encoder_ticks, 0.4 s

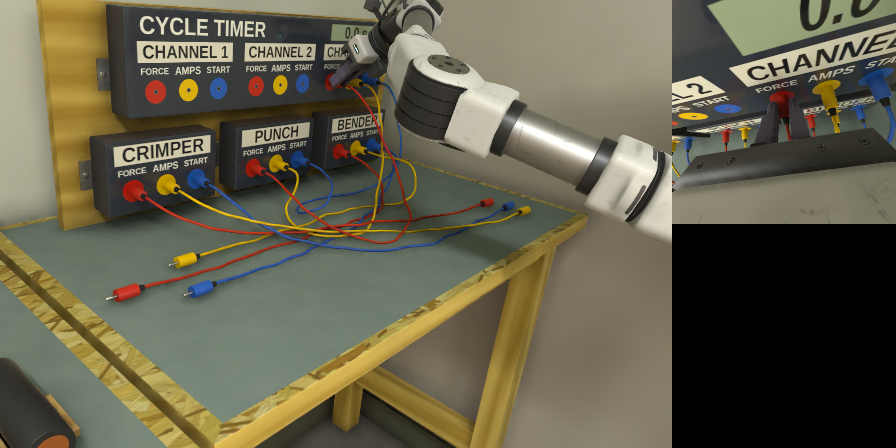R joints -1 101 78 76 122 77 -55, 858 -416 227, 71 -26 -66, -36 -93 -2, 15. Torso joints 628. Base. Camera 475 673 378, 29 -88 -38, -93 -35 9
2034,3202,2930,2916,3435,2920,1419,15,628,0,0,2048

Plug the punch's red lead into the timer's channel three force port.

2024,3200,2931,2934,3448,2910,1410,0,628,1,0,2048
